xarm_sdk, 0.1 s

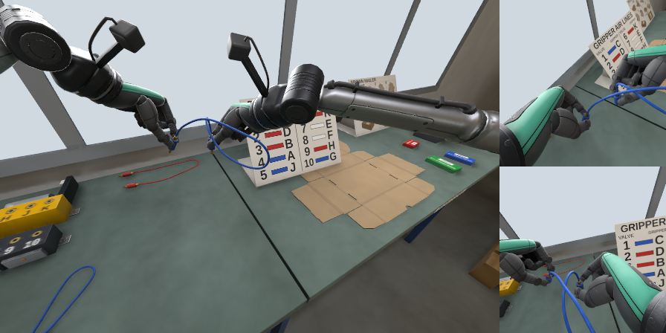R 557 61 244, 1 72 -69, 100 0 1, 3, tips 15 33 124, 16 57 125, 7 45 62, -11 43 56, -22 42 51. L 554 152 247, -2 -29 -96, -99 13 -1, 2, tips 15 -36 124, 16 -60 126, 7 -45 63, -10 -43 56, -22 -42 51. Base. Camera 191 -4 429, 81 -4 -58, -4 -100 1
right.set_servo_cartesian([556.7, 61.5, 244.1, 178.8, -46.1, 90.9])
right.set_gripper_position(26)
right.move_thumb(15.4, 33.1, 124.0)
right.move_index(16.4, 57.2, 125.3)
right.move_middle(6.5, 44.9, 62.5)
right.move_ring(-10.6, 42.7, 55.8)
right.move_little(-22.1, 41.7, 50.7)
left.set_servo_cartesian([554.4, 152.3, 246.8, -179.2, -16.6, -97.7])
left.set_gripper_position(14)
left.move_thumb(15.0, -36.1, 124.2)
left.move_index(15.7, -60.3, 126.1)
left.move_middle(6.9, -45.0, 62.8)
left.move_ring(-10.3, -43.2, 56.3)
left.move_little(-21.6, -41.6, 50.9)
base.move(0.0, 0.0, 0.0)

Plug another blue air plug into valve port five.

right.set_servo_cartesian([545.7, 32.0, 245.8, 179.2, -41.6, 90.7])
right.set_gripper_position(0)
right.move_thumb(18.0, 49.1, 119.0)
right.move_index(18.8, 42.8, 119.6)
right.move_middle(6.5, 44.9, 62.4)
right.move_ring(-10.8, 42.9, 55.6)
right.move_little(-21.6, 41.7, 50.6)
left.set_servo_cartesian([542.7, 146.4, 246.8, -179.6, -29.7, -93.1])
left.set_gripper_position(3)
left.move_thumb(17.0, -53.0, 118.3)
left.move_index(18.8, -42.4, 120.1)
left.move_middle(6.9, -45.0, 62.7)
left.move_ring(-10.4, -43.3, 56.1)
left.move_little(-21.2, -41.6, 50.8)
base.move(0.0, -0.2, 0.0)
